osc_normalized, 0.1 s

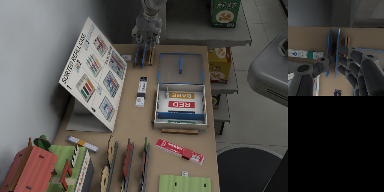R 714 23 108, 32 -13 -94, -78 -60 -19, 12, tips 0 -19 176, 30 16 178, 0 16 178, -30 17 178. Base. Camera -67 861 894, 49 -50 -71, -75 -66 -4

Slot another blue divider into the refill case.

[0.006, -0.002, -0.015, -0.001, 0.023, -0.001, 0.84, 0.000, 0.000, 0.000, 0.000, 0.000, 0.000, 0.000, 0.000, 0.000, 0.000, 0.000, 0.000, 0.000, 0.000, 0.000]
